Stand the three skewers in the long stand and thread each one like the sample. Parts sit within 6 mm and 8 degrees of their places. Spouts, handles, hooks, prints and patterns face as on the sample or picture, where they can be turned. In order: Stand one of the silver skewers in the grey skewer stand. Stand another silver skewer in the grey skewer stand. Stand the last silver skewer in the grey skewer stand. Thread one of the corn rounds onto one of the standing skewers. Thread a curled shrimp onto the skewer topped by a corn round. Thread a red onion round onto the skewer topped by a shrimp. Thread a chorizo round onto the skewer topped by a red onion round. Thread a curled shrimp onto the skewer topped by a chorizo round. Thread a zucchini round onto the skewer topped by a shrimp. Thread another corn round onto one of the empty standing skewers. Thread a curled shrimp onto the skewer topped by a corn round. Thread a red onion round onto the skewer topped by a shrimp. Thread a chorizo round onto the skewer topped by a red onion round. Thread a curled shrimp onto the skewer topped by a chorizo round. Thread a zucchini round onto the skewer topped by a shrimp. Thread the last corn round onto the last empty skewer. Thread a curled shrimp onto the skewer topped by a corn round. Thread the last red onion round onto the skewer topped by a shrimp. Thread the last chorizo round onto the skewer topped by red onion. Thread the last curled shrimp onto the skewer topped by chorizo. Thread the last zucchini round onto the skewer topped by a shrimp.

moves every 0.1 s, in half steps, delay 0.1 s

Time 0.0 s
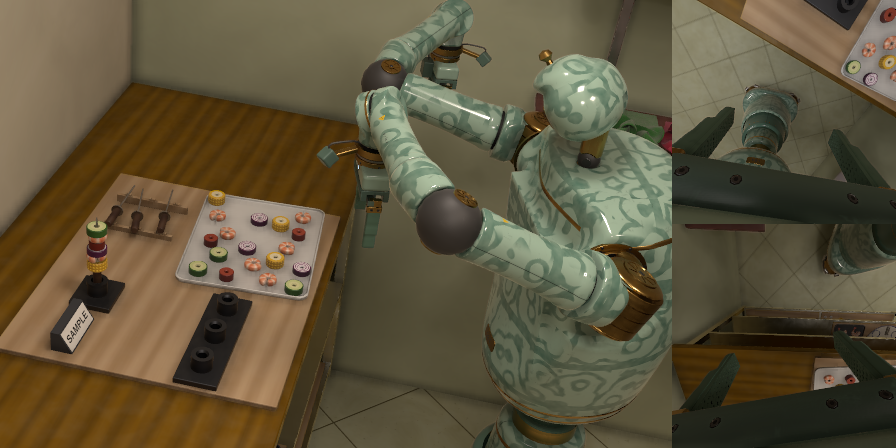C533 R587754761500600500507500400110e550711699 L541744622501600500492500600110e562694553

hold
R502494499 L502494499e506486501
R503482500e504486499 L503480500e515462503
R503466500e507472499 L503464500e521442506
R504452499e509460498 L504450499e524432506
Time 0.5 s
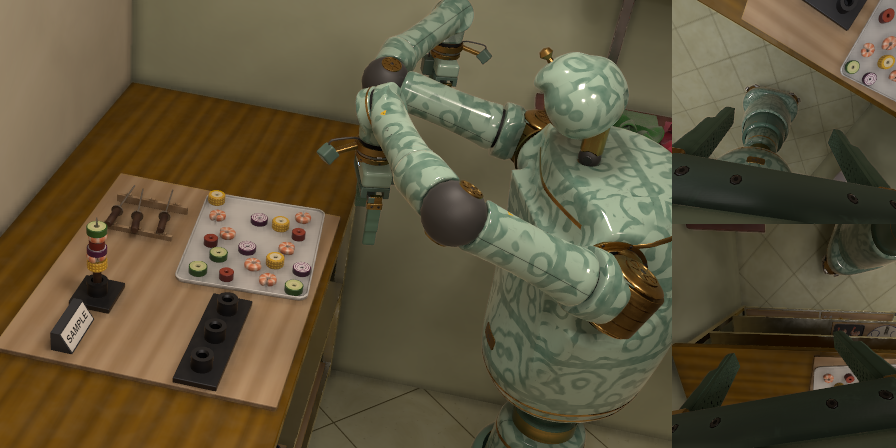C533 R587752761500600500507500400110e550710699 L541741622501600500492500600110e564690553

R503450500e510456497 L503448500e521436506
R500452500e510456497 L500452500e516442507
R499456498e507458496 L500456500e514448504
R499456498e507458496 L500456500e514450504
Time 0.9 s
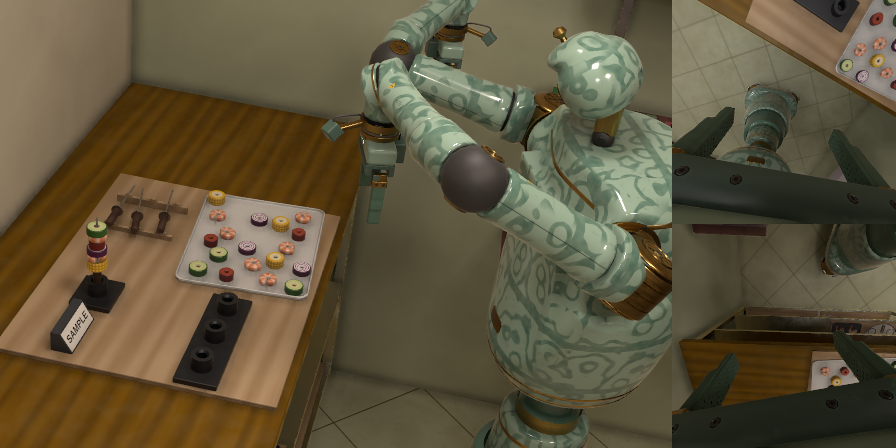C533 R587741761500600500507500400110e552701698 L541731622501600500492500600110e568677554

R502458499e506462498 L502460499e511456504
R502460499e507466499 L502462499e508458504
R500460500e506464498 L500460500e508456504
R500462500e506466498 L500462500e508456504
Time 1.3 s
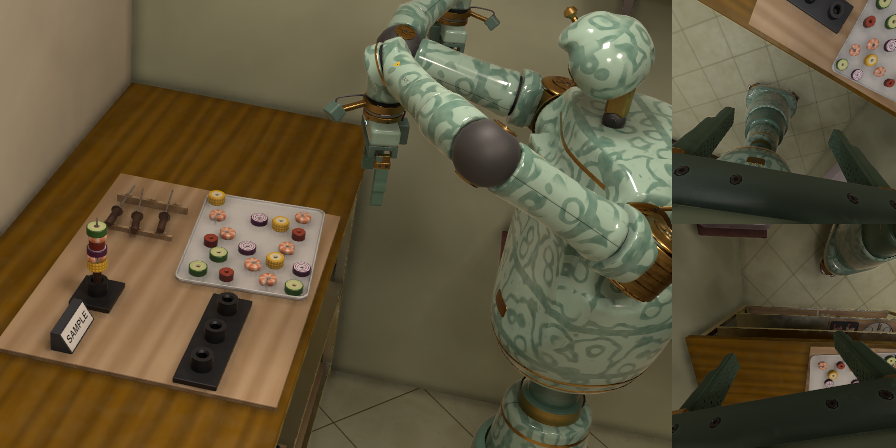C533 R587732761500600500507500400110e553693698 L541722622501600500492500600110e570667555

R500474500e504476499 L500474500e504464502
R500488500 Le501482502
hold
hold
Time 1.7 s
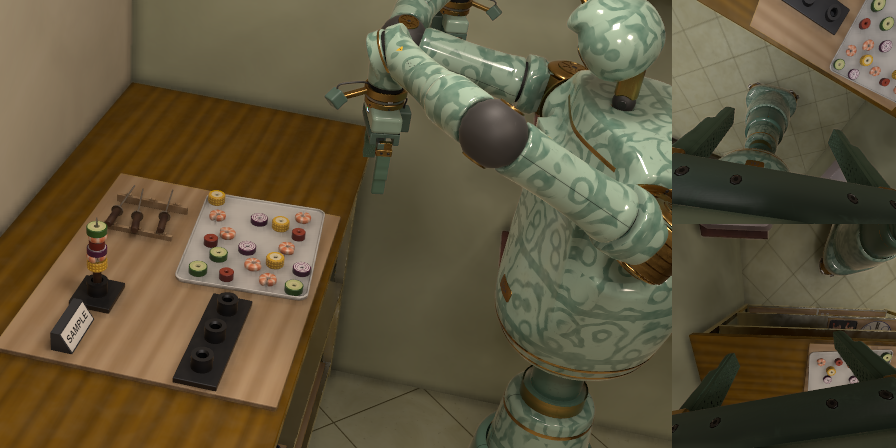C533 R587728761500600500507500400110e554688697 L541718622501600500492500600110e571660556

hold
L502496499
B500500501
B503497507
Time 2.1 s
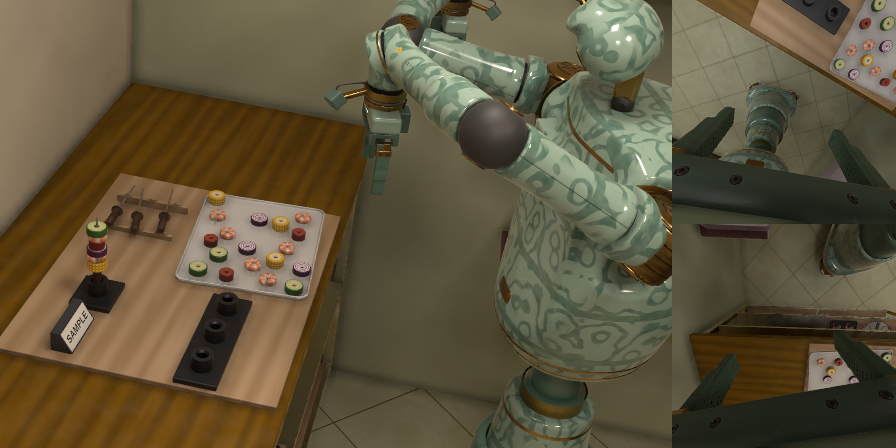C533 R587728761500600500507500400110e554688697 L541718622501600500492500600110e571660556

B507491519
B513485534
B518480548
B522476558
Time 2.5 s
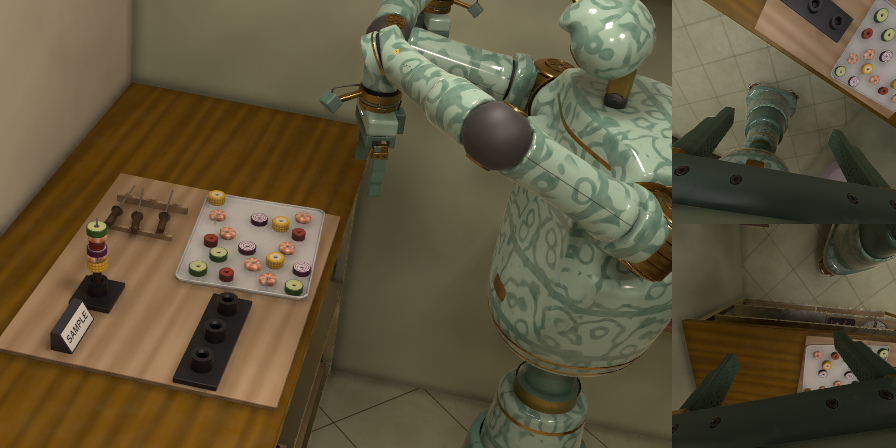C533 R573728761499600500514500401110e547688695 L538718618501600500485500599110e572660555

B525472566
B528470572
B529469575
B529470573
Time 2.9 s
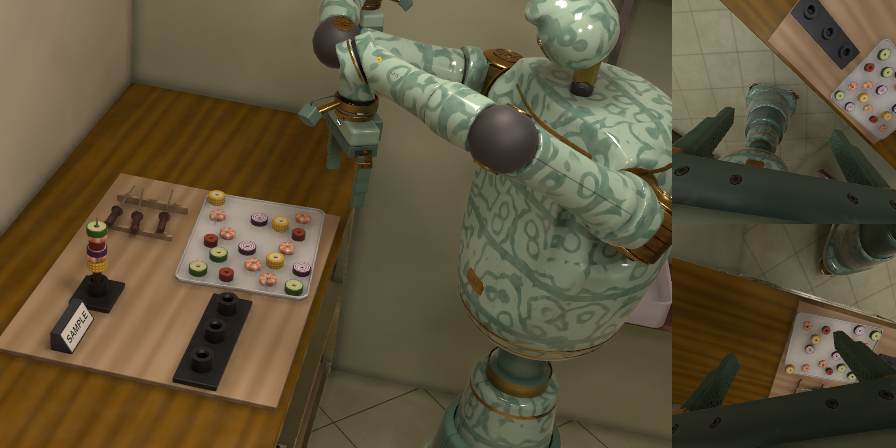C533 R535728754500600500534500406110e523688686 L528718608501600500466500594110e574660553

B527471569
B524474563
B520478554
B516482542
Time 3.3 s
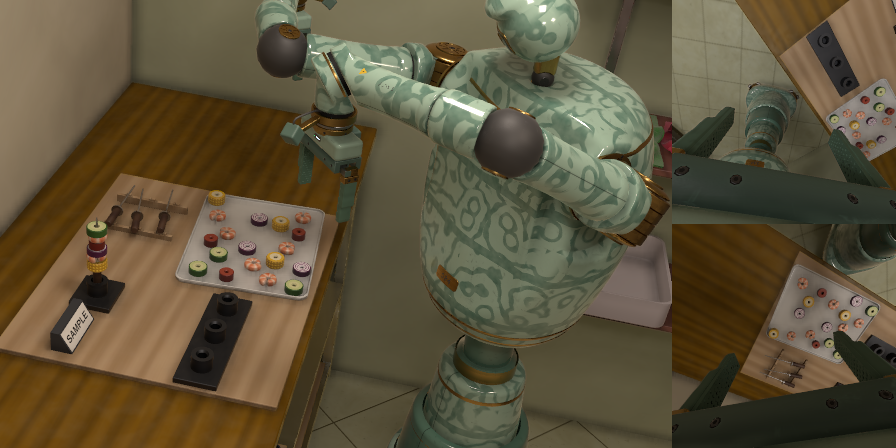C533 R498728741500600500551500414110e500688671 L520718596501600500448500585110e577660551

B511487529
B505494514
hold
hold
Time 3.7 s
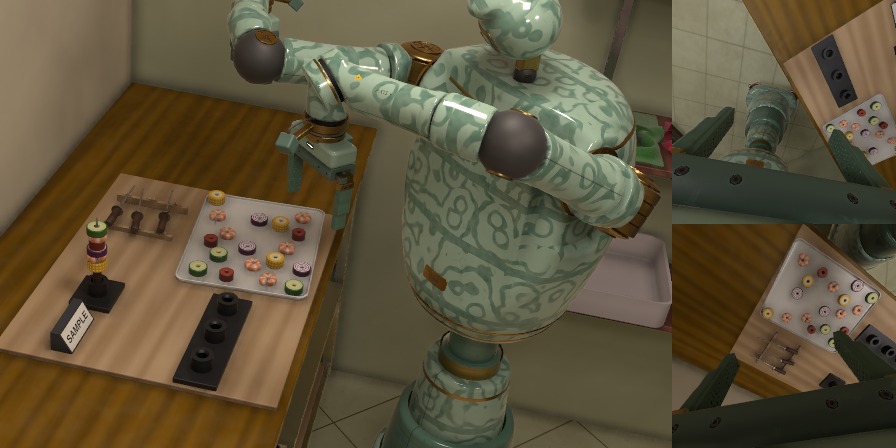C533 R485728734500600500557500418110e490688662 L517718591501600500442500581110e578660550

B500500500
R500502503502498499500
R501504510506496495500
R508506519512492493500
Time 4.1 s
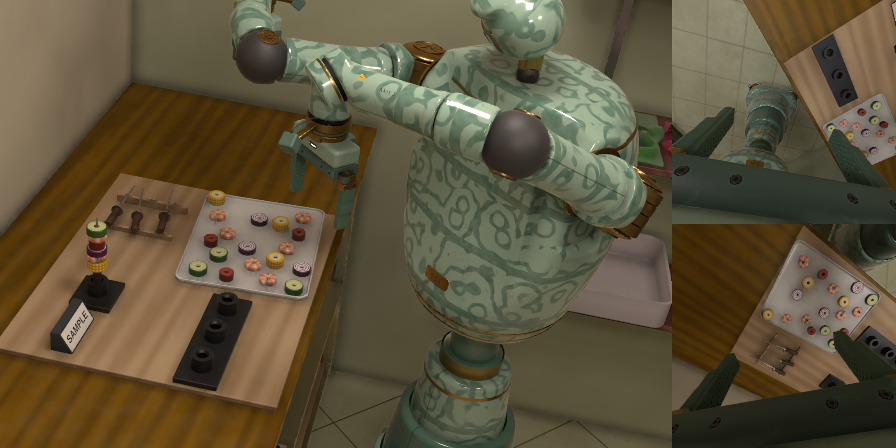C533 R486728734501600501558500419110e491688662 L518718591501600500442500582110e578660550

R516508528516486492500
R518508537521482488500e497534500
R518508547527480483500e497544503
R519508557533476477500e498556501
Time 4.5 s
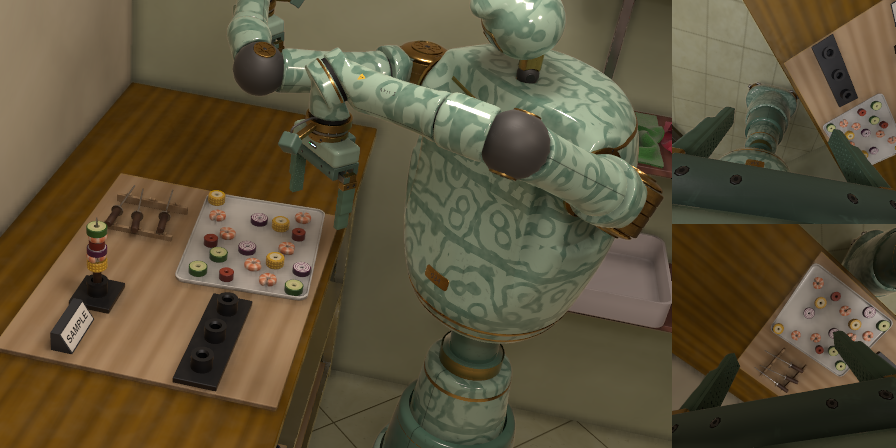C533 R489730741508599514567506426110e490694663 L518718591501600500442500582110e578660550

R522502567538470474500e500568503
R523494575543466470500e504574507
R521484581546464464500e508584509
R516472585551462458500e513590513
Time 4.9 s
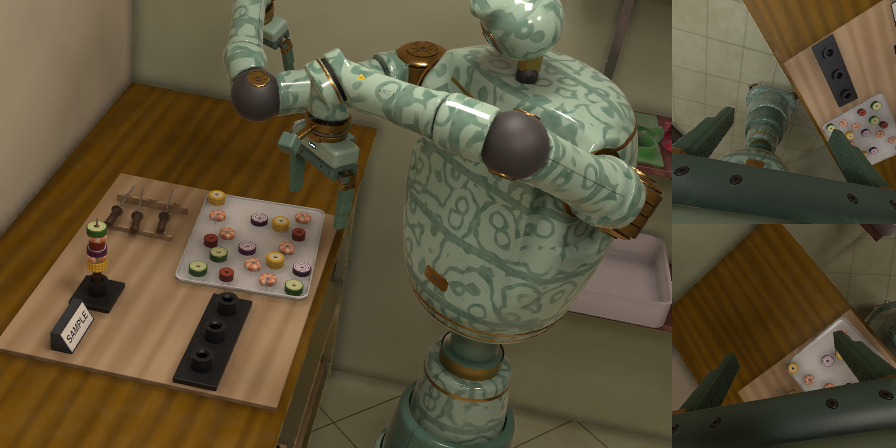C533 R493730756521587544583508445110e490707664 L518718591501600500442500581110e578660550

R509458586555460454500e520598517
R502444584559458449500e528602524
R492430577562458443500e536604530
R478418568565458438500e542606535
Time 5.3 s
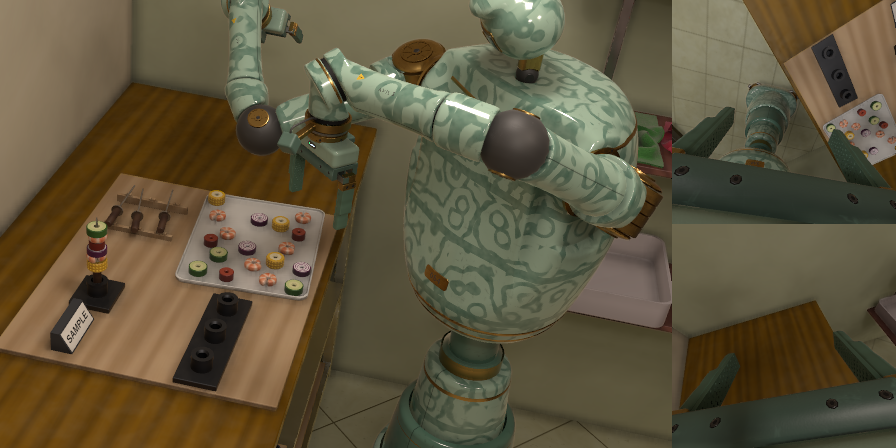C533 R495720773528553580596492472110e493726668 L518718591501600500442500582110e578660550

R461410550569456432500e551606543
R445406530573458429500e562604550
R430406506576460426500e572596555
R415414482578460425500e579590564
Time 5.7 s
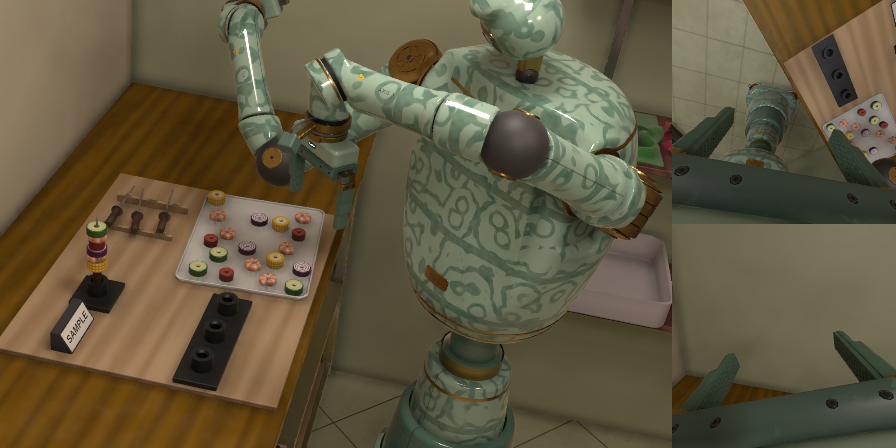C533 R485700782513495599588454487110e503747676 L518718591501600500442500582110e578660550

R405428457581460425500e587582570
R398448431585462427500e594572575
R397468404589460431500e599558581
R396486378591456437500e598544590
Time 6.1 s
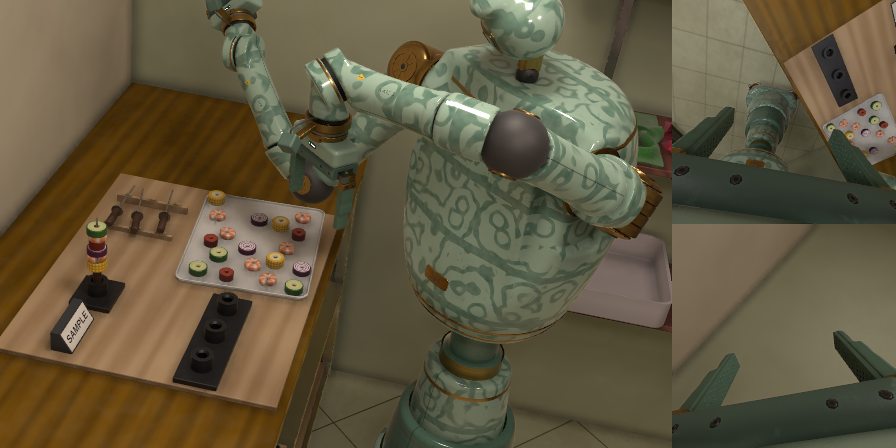C533 R465687771470445578559425470110e520764690 L518718591501600500442500582110e578660550

R405502355591450447500e591526596
R416516336589442454500e579508601
R428534323585436458500e562490602
R443554316580434462500e542474598
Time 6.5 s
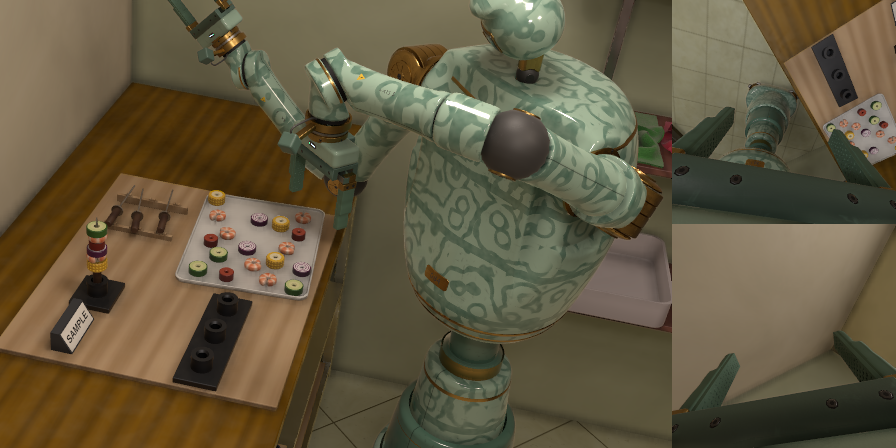C533 R445688740428432516549435442110e538770709 L518718591501600500442500582110e578660550

R455582314580436459500e524464592
R467610322584440457500e506454586
R478638339589446457500e492448577
R489662368597452463500e479442569
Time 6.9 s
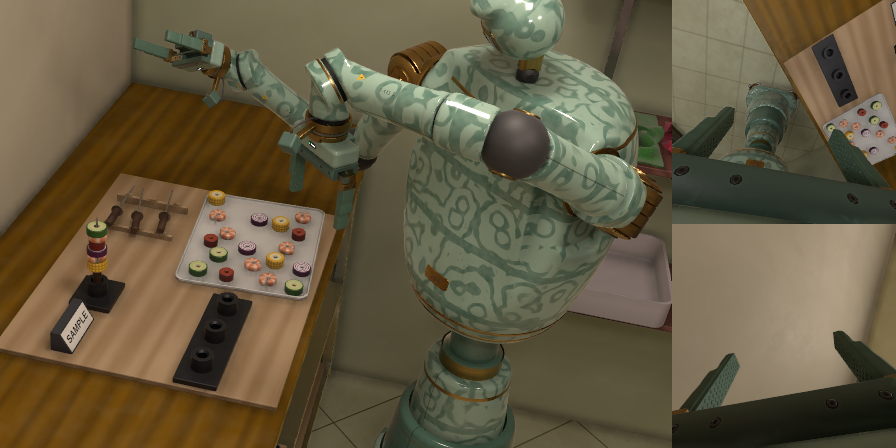C533 R436707702420467450560457433110e544763727 L518718591501600500442500582110e578660550

R499682402605454470500e469440560
R510692440607456476500e463438552
R517688480607458481500e461438543
R524674519605458485500e461438535
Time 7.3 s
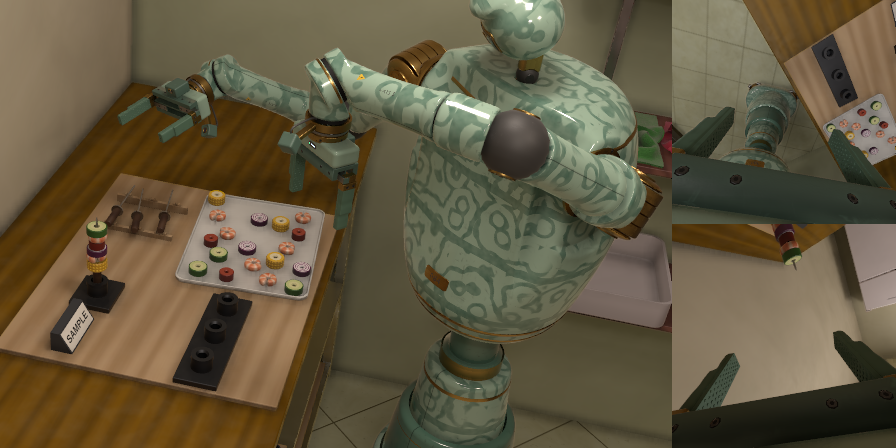C533 R436746684440531426576495436110e538752739 L518718591501600500442500582110e578660550

R527652551598458486500e462442526
R528628571588460487500e465446521
R528600581578464487500e470452517
R525574583565468487500e475458513
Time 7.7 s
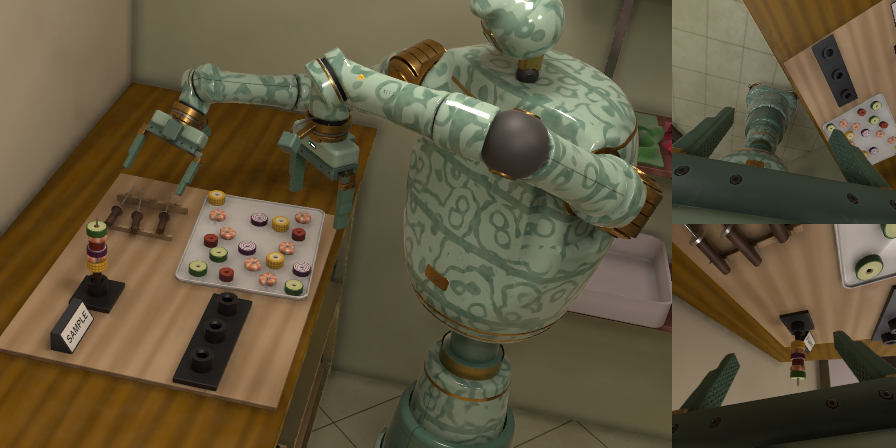C533 R441776695464579451592522468110e531741744 L518718591501600500442500582110e578660550

R520552574552474488500e479466509
R517534561539480491500e484476506
R511520545528486493500
R508508525515492496500
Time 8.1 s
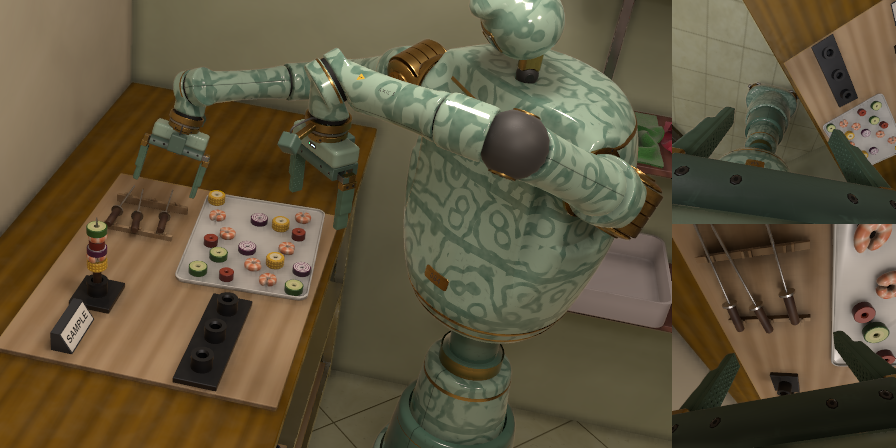C533 R445787710477594476597522493110e527734747 L518718591501600500442500582110e578660550

R502502509506498498500
hold
hold
hold
hold
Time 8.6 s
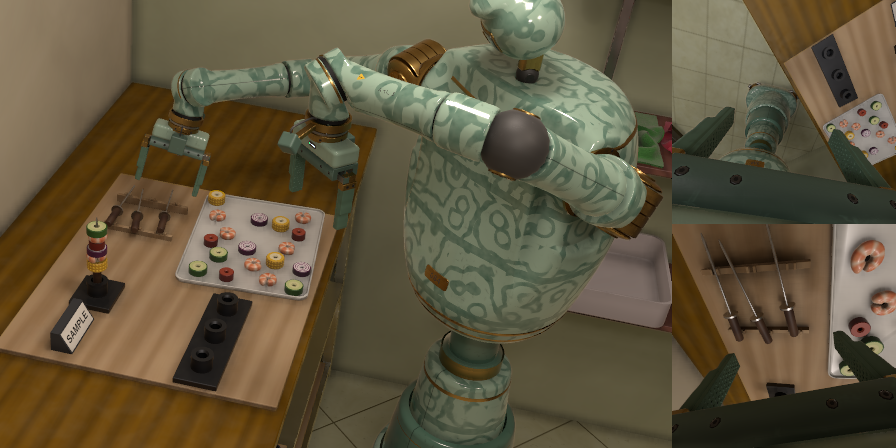C533 R445788712479596480598521496110e526732747 L518718591501600500442500582110e578660550

hold
R502498499
hold
R502498499
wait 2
R500500500500500500460 L503500497
R500504500500500500460 L511500485
R502508499500500500460 L521500469
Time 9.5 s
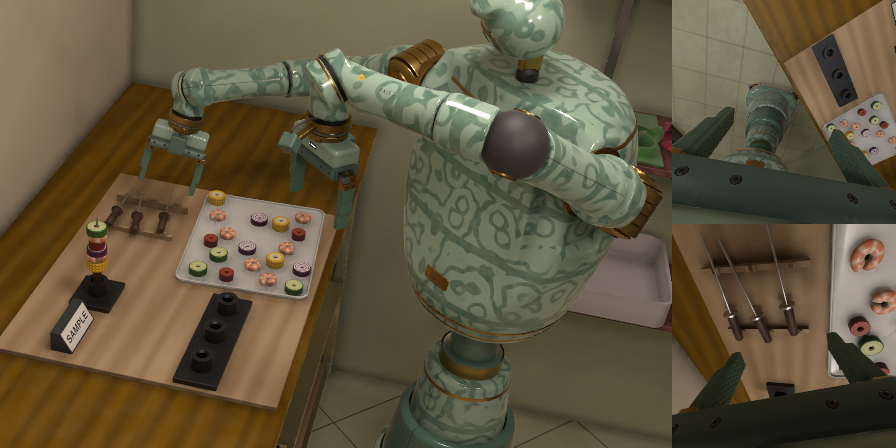C533 R445788712479596480598520496081e526732747 L519718591501600500442500582110e578660550

R502512499500500500460 L537498448
R502514499500498500472 L552498431
R503516497 L558498420
R503522497 L560500416
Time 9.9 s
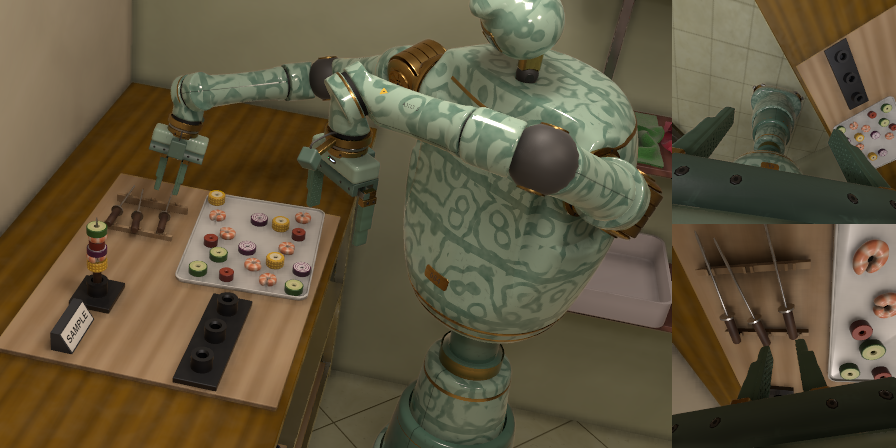C533 R445791712480596480598520497028e526733746 L527718579500600500442500582110e586659541

R502528499500500497500 L560500419
R499530498500498497500 L560500419
R500528497 L559500417
R502526499502498499500 L559500417
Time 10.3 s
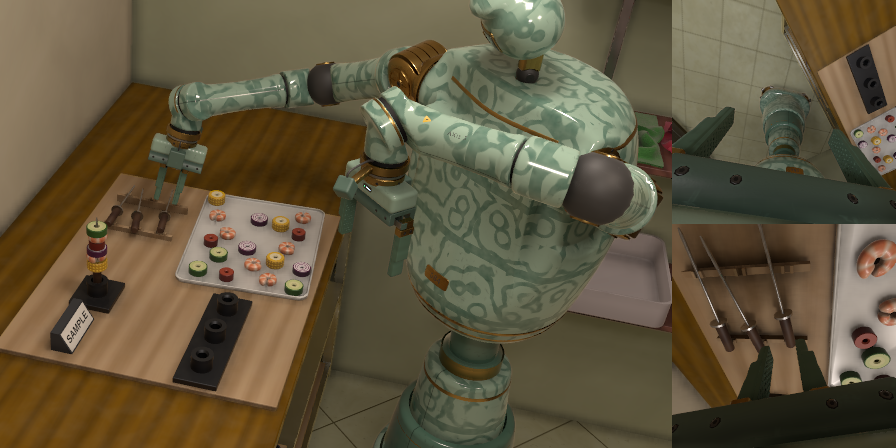C533 R445797712481596480598519498028e525736744 L539718562500600501442500582110e601661528

R502520499 L560498419
R500514500 L557498424
R500512500500500500500 L544500440
R500512500 L531500459
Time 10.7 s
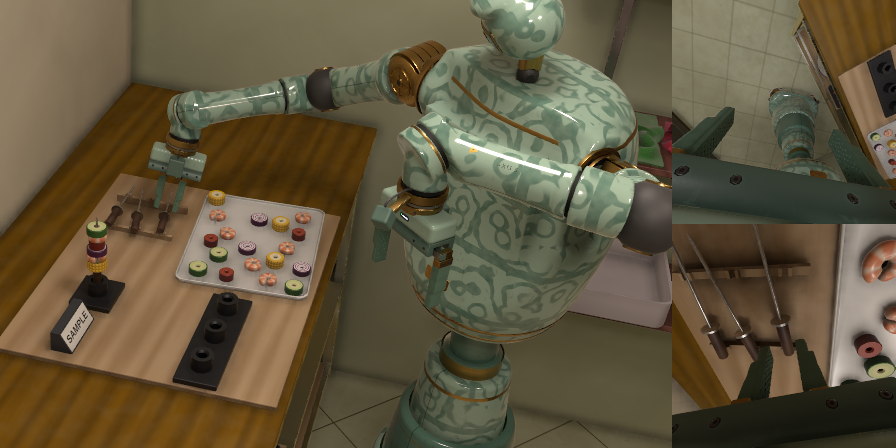C533 R445801712482596480598518498028e525738742 L551718545500600501442499582110e617665520

L515500477
hold
hold
hold
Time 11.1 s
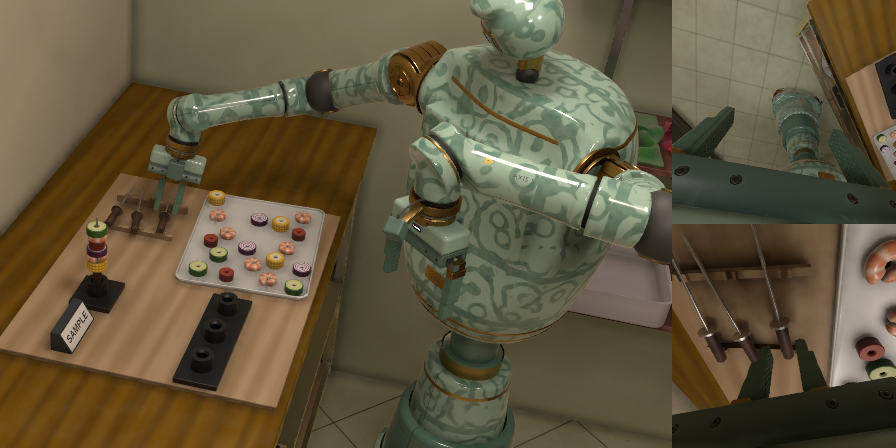C533 R445802712482596480598518498028e525739742 L554718541501600501442500582110e622666518

R500508500
R500516500
R496528501
R493536501
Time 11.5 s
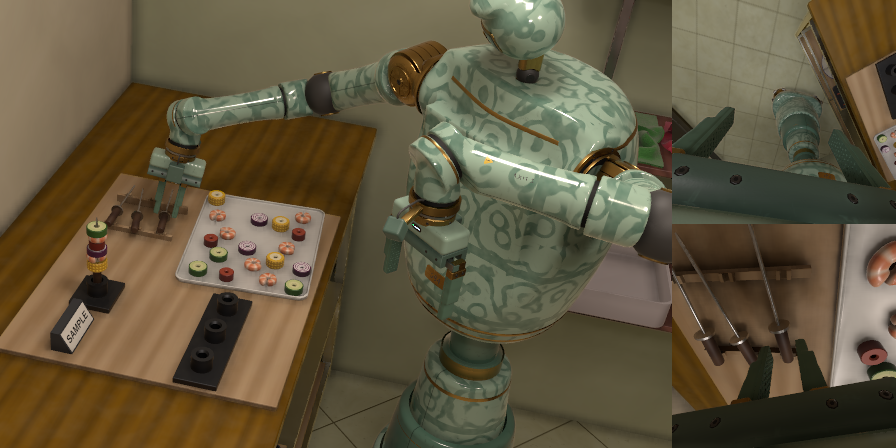C533 R445804712482596480598518498028e525740741 L554718541501600500442500582110e622666518

R496532501500500497500
R497520500
R500508500
L503498500
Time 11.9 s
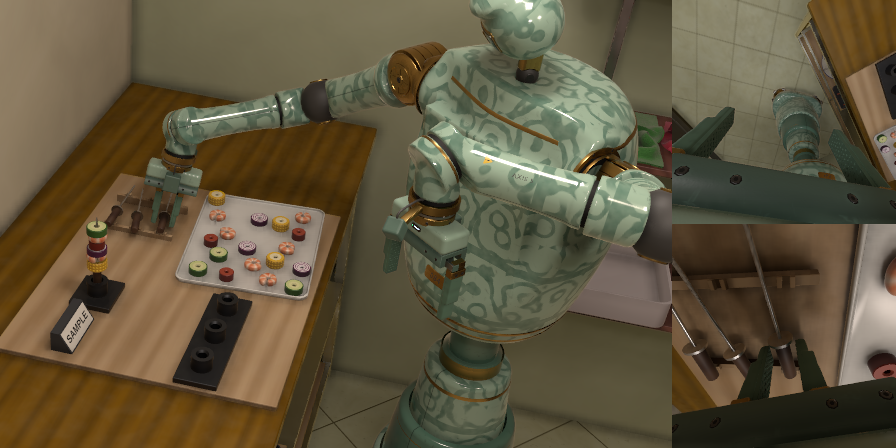C533 R444810712483597480599517498028e523743737 L553718541501600500442500582110e622666518

hold
R500500500501500502472
hold
R500502500
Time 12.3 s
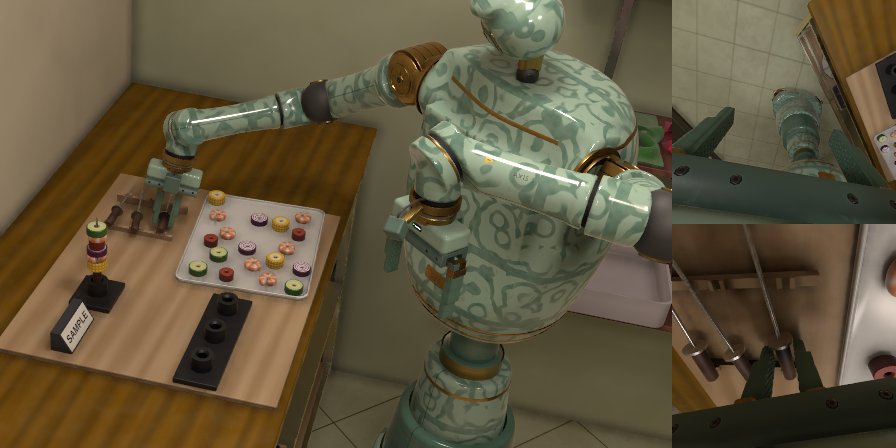C533 R444810712482597481598518498015e523743737 L554718541501600500442500582110e622666518

hold
L500500500
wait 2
R500482500
R502460499
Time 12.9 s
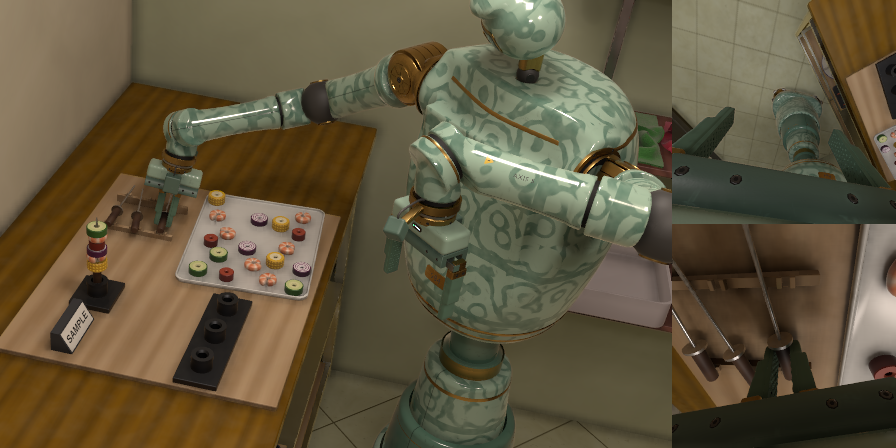C533 R444810712483597481598517498015e523743737 L554718541501600500442500582110e622666518

R504434486508494506500
R510420468519486513500e504464530
R515428449524482516500
R518446438527480517500
